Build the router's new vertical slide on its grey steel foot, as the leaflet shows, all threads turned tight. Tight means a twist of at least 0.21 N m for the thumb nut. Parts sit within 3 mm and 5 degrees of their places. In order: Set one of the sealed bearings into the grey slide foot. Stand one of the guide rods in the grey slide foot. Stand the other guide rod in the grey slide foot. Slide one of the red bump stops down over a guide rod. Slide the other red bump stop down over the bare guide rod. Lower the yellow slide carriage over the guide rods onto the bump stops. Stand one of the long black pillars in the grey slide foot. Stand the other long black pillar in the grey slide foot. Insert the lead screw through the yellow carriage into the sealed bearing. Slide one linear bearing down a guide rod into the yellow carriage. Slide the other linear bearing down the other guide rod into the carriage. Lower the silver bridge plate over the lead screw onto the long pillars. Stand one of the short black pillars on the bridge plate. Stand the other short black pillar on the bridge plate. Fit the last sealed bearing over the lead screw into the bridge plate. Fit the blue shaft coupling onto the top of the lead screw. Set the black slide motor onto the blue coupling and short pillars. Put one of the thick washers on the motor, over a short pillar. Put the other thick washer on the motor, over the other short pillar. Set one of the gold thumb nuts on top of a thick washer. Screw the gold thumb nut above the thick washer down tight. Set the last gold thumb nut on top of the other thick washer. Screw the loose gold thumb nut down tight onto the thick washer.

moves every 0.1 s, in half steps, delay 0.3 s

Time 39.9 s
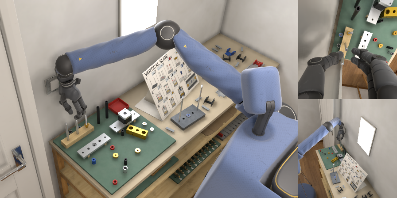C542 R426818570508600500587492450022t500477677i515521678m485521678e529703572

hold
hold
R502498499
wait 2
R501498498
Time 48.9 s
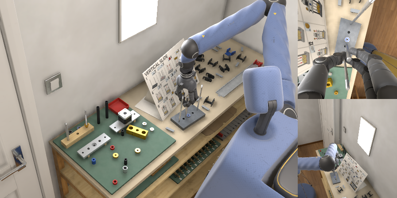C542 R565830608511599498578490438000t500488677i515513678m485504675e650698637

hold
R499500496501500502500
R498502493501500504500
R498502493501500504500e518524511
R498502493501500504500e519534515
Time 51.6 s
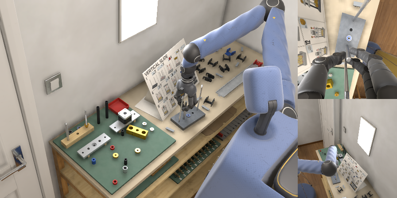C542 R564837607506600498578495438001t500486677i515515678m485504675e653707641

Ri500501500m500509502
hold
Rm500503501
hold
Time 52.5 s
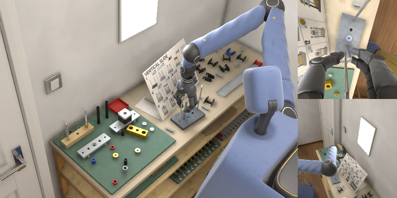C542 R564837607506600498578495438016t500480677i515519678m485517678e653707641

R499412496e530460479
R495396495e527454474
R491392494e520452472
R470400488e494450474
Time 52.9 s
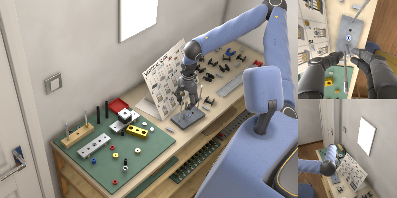C542 R565830607505600498578495438021t500477677i515521678m485521678e656704640

R443416479e458450477
R419440471499498498500e425456480
R402468464501496498500e403468485
R396488463500496500500e394480487
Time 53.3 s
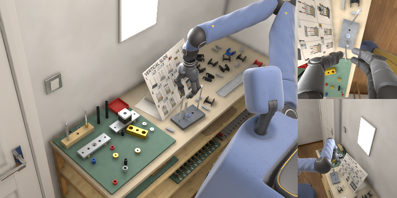C542 R562808606505600499578495438022t500477677i515522678m485521678e659693634

R396498463e394486487
R398500463499498502500
R396504463499496502500
R396508463
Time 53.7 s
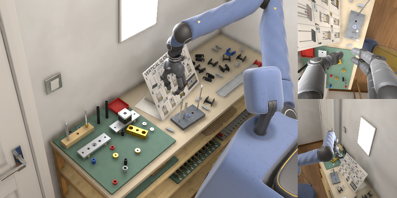C542 R542800600506600499579494440022t500477677i515522678m485521678e638684629

R396508463501496502500e397502473
R398510463e400502470
R396510463501496502500e400510470
R398514463e401516468
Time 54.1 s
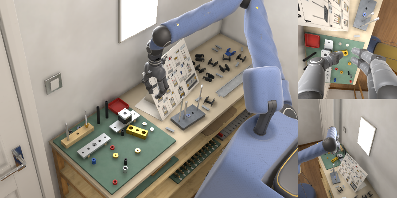C542 R519801592507600498581494441022t500477677i515522678m485521678e614683625

R396514465499498502500e404518465
R397514465499498502500
R398514463501496502500
R396514463501496502500
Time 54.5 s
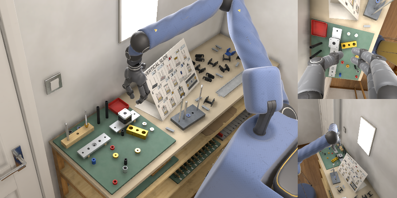C542 R496804585507600499582494443022t500477677i515522678m485521678e591683617

R396514463
R398516463501498502500e409524443
R397514465501496502500e411524436
R396514463501496502500e412530432
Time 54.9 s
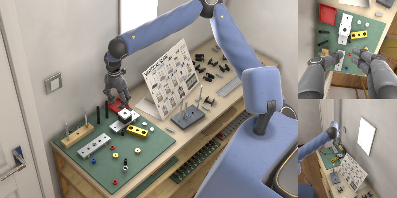C542 R474808578507600499583494445022t500477677i515522678m485521678e570687607

R398516463
R397514465501498502500
R397514465501496502500
R399514466501496502500
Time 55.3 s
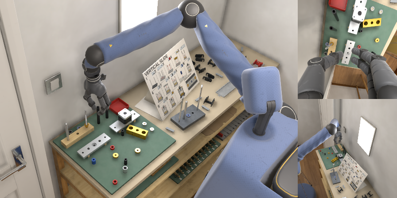C542 R451812570507600499585494447022t500477677i515522678m485521678e550692593

R405514467
R420512473501498502500
R443508481
R470504490
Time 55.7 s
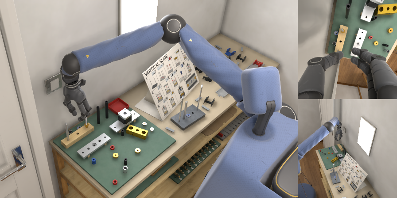C542 R429815563507600500586494449022t500477677i515522678m485521678e532701575

R490498497
hold
hold
hold
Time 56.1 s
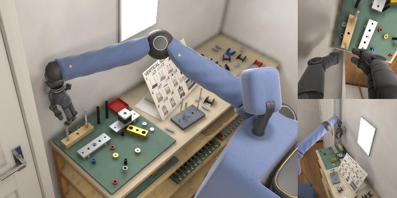C542 R415817559507600500586494450022t500477677i515522678m485521678e522708561

hold
hold
R504498499
hold
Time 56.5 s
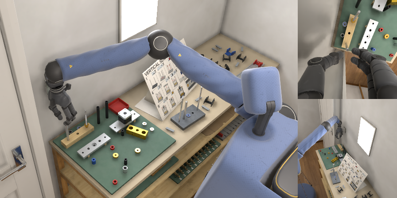C542 R415817559506600500586495450022t500477677i515522678m485521678e522708561

hold
hold
R501514498
R501532496
R503548497
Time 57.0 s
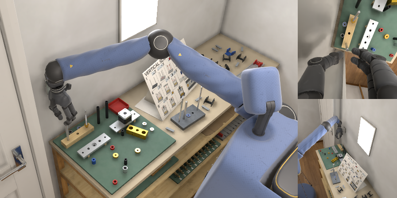C542 R415817559506600500586495450022t500477677i515522678m485521678e522708562

R502552499
R502548499
R503540497
R503532497
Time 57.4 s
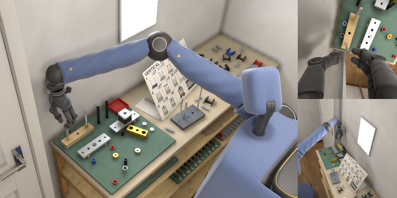C542 R415824559506600500586495450022t500477677i515522678m485521678e521712563

R502522499
R502510499
R502502499
hold
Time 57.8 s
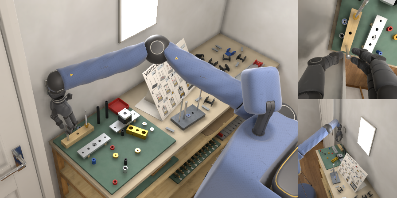C542 R415833559506600500586495450022t500477677i515522678m485521678e520717565

hold
Rt500505500i500495500m500496500
Rt500506500i500494500m500495500
Rt500506500
Rt500506500i500494500m500495500
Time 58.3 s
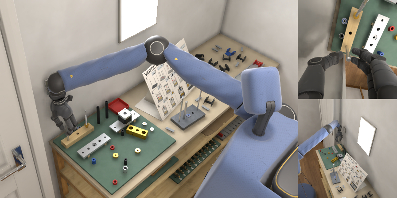C542 R416835559506600500586495450022t500477677i515522678m485521678e520718565

Rt500506500i500494500m500495500
Rt500506500i500494500m500495500
Rt500501499i500499499m500495500
Rt500500499m500495500
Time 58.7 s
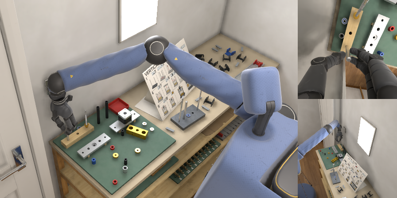C542 R416835559506600500586495450008t500485677i515515678m485516678e520718565

Ri500499499m500495500
Rt500504499i500496499m500499499
Rt500508497i500494498m500498498
Rt500511496i500491497m500496497
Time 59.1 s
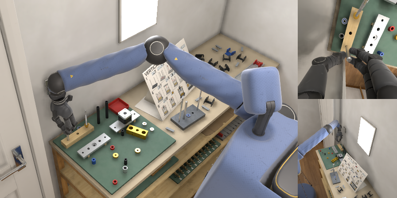C542 R416835559506600500586495450004t500486677i515514678m485510678e520718565

Rt500510496i500490497
Ri500490496
Ri500489496
hold
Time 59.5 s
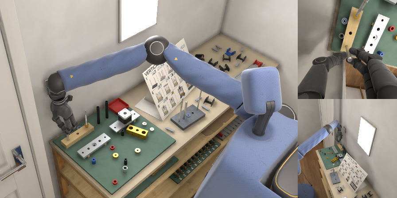C542 R416835559506600500586495450000t500489676i515514679m485506676e520718565

hold
R502474499
R502450499
R504426499e507460481
R510414501
R530408510
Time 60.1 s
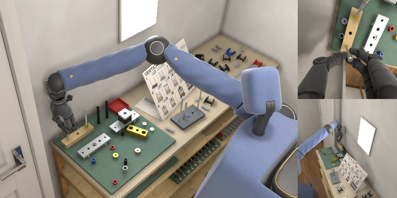C542 R416834559506600500586495450000t500489676i515514679m485505675e520717565

R555414518500502500500
R577430528500504500500
R594450537501506498500
R603468539499506498500
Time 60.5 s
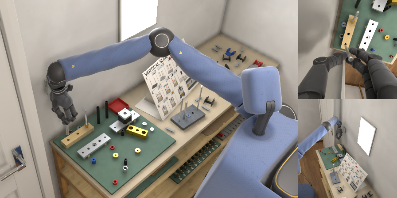C542 R418817560505600501586496450000t500489676i515514679m485505675e525705565

R604480537499506498500
R604486537499506498500e577476576
R604488537499506498500e579478570
R604488535499506498500e579482568
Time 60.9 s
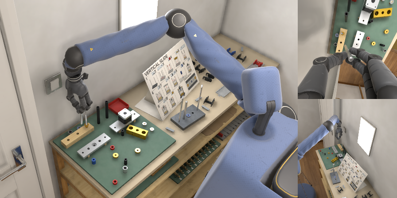C542 R437805567505600501585496447000t500489676i515514679m485505675e541693581

R604488535499506498500
R604488537499506496500
R604490537499506496500
R604490537501506498500e586490551
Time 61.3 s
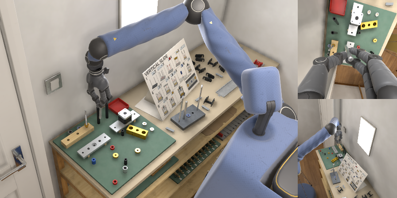C542 R459803575505600500582496443000t500489676i515514679m485505675e560687598

R604488537501506498500e589488548
R604488535499506498500e590492544
R603488535499506498500
R602488537501506498500
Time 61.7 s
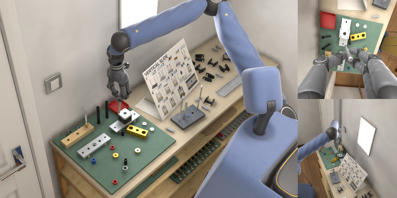C542 R481801584506600499579495439000t500489676i515514679m485505675e580684611

R602488537501506496500
R602488537499506496500t500507497i500488495e595500531
R603490535499506498500e600502528
R603488535501506498500e601506524
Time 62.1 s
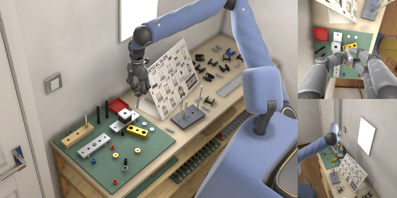C542 R504799592506600499577495436000t500489676i515514679m485505675e602682621

R604490537501506496500e601504518
R602490537501506496500e601484499
R602492537499506498500e602486496
R603492535499506498500e605504502
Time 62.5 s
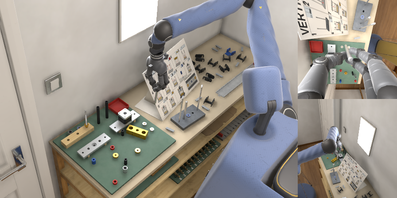C542 R526797601506600498574494433000t500489676i515514679m485505675e625682627

R602494537501506498500e605520509
R603498539501506496500e603528508
R600506536501506496500e599536509
R593526532501506498500e590546511
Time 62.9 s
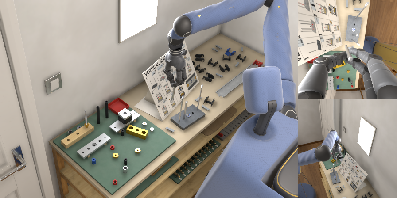C542 R549796609507600497570493429000t500489676i515514679m485505675e648681627

R581550529501506498500e575554515
R555578518e542558523
R529596509e507558529
R510600503e491550529
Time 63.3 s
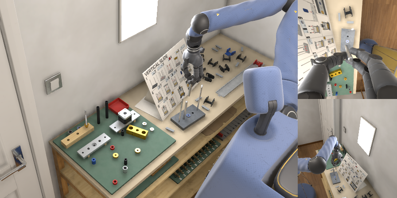C542 R570799617507600497567493426000t500489676i515514679m485505675e671689629

R502590499e485548527
R501568496e491552527
R501544496e499544520
R501520496
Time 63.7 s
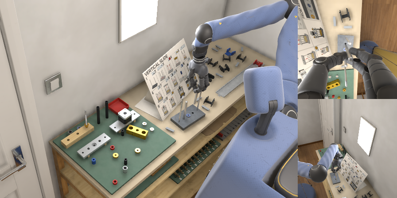C542 R579818621508600496566492425000t500489676i515514679m485505675e674700634

hold
hold
hold
hold
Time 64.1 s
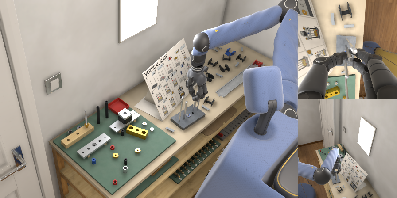C542 R579830621508600496566492425000t500489676i515514679m485505675e673707638

hold
R499496498
hold
R499496496
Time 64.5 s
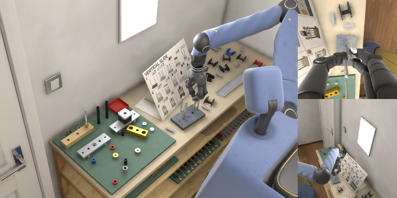C542 R579830620508600497566492425000t500489676i515514679m485505675e673707638

R499496496
hold
hold
R499498496
R497502495501500498500
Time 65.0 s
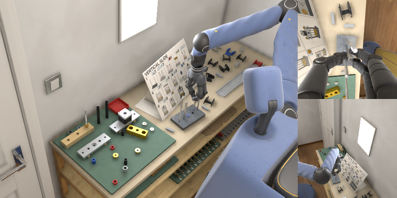C542 R578830620508600497566492425000t500489676i515514679m485505675e672707638

R495506495
R495508495501502498500
R497508495t500506498i500487495
R499506496501500498500
R499506496
